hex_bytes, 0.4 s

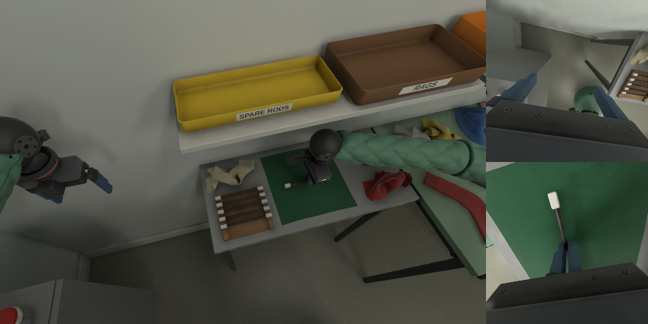R 212 719 367, 0 100 0, -24 0 97, 6. L -409 509 230, 0 100 0, 98 0 21, 110. Base. Camera 748, -2 85 52, 100 3 0

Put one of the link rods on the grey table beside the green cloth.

8097FD834800800800FF1800800800800800800000800800800
